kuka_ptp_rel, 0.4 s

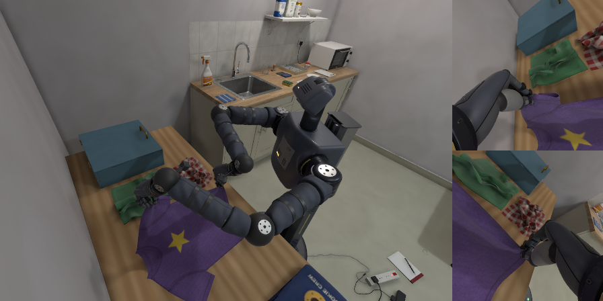R joints 99 -3 -97 101 -96 116 -24, 419 37 954, 0 0 -100, 56 -83 0, 0, tips 16 37 125, 22 51 126, 6 51 126, -13 47 122, -28 49 109. L joints 84 30 -62 65 82 -74 -13, 691 157 1024, 0 0 -100, -72 70 0, 0, tips 15 -43 125, 23 -54 127, 3 -48 125, -13 -47 122, -27 -49 109. Torso joints 644. Base. Camera 571 696 1690, -19 -76 -62, -98 18 9

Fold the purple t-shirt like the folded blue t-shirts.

R: PTP_REL {A1 0.01, A2 -0.03, A3 -0.02, A4 -0.17, A5 -0.05, A6 -0.04, A7 -0.15}
L: PTP_REL {A1 -0.04, A2 -0.01, A3 -0.04, A4 0.04, A5 -0.01, A6 0.06, A7 0.05}
SET_torso({t1 38.1})
